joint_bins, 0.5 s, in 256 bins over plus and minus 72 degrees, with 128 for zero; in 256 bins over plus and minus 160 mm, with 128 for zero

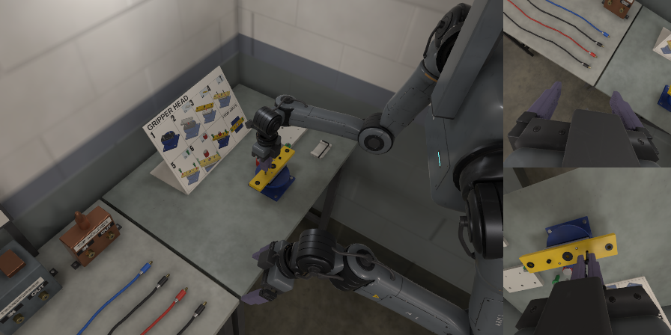R joints 14 -2 14 79 -69 -96 -97, 469 -239 140, 0 0 -100, 45 89 0, 9. L joints -22 7 -6 136 9 -79 0, 399 237 305, 57 0 -82, 0 -100 0, 94. Torso joints 693. Base. Camera 321 598 1116, 15 -64 -76, -97 -23 0

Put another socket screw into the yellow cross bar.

128 131 124 126 130 133 130 0 128 128 128 128 128 128 128 255 128 128 128 128
